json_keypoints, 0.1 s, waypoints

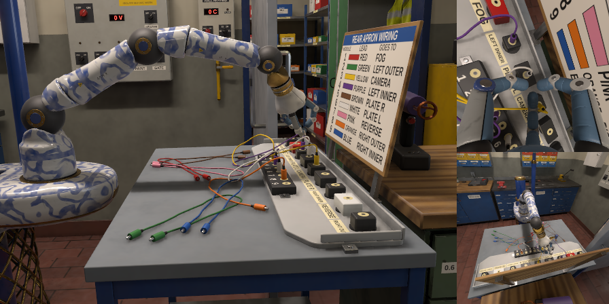R 789 72 977, 46 33 -82, 65 -76 6, 16, tips 0 -17 133, 14 8 132, -13 8 132. Base. Camera 520 -1176 1203, 3 97 -22, 100 -4 -3
{"arm": {"points": [733.3, 32.2, 1075.4, 776.8, 85.4, 975.5, 800.2, 58.2, 977.6], "thumb": [0.0, -16.7, 132.5], "index": [13.8, 7.9, 132.1], "middle": [-13.3, 7.7, 131.9]}, "base": [0.0, 0.0, 0.000]}

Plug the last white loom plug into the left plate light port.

{"arm": {"points": [744.4, 38.5, 1051.2, 788.2, 93.6, 952.1, 813.1, 64.5, 954.4], "thumb": [0.0, -17.3, 133.0], "index": [14.9, 8.6, 133.0], "middle": [-15.0, 8.4, 132.9]}, "base": [0.0, -0.4, 0.000]}
